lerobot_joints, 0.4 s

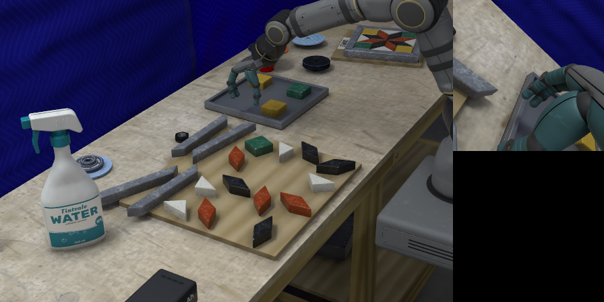R joints -30 21 -30 97 4 29 12, 576 28 75, 0 1 -100, 98 -18 -1, 54, tips 13 6 105, 20 73 105, 5 73 105. Torso joints 510. Base. Camera -267 1331 802, 50 -72 -49, -83 -55 -4
{"j1.pos": -29.7, "j2.pos": 21.3, "j3.pos": -30.2, "j4.pos": 96.8, "j5.pos": 4.0, "j6.pos": 28.8, "j7.pos": 12.4, "grip.pos": 67, "thumb_x.pos": 13.1, "thumb_y.pos": 5.8, "thumb_z.pos": 104.7, "index_x.pos": 19.9, "index_y.pos": 72.5, "index_z.pos": 105.2, "middle_x.pos": 5.2, "middle_y.pos": 72.5, "middle_z.pos": 105.4, "t1.pos": 510.2, "forward.pos": 0.0, "left.pos": 0.0, "turn_left.pos": 0.0}

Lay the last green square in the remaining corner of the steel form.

{"j1.pos": -61.3, "j2.pos": 20.0, "j3.pos": -46.8, "j4.pos": 103.3, "j5.pos": -15.9, "j6.pos": 35.2, "j7.pos": 52.9, "grip.pos": 68, "thumb_x.pos": 12.2, "thumb_y.pos": 5.8, "thumb_z.pos": 104.7, "index_x.pos": 19.9, "index_y.pos": 73.1, "index_z.pos": 105.2, "middle_x.pos": 5.1, "middle_y.pos": 73.1, "middle_z.pos": 105.4, "t1.pos": 510.2, "forward.pos": 0.0, "left.pos": 0.0, "turn_left.pos": 0.0}
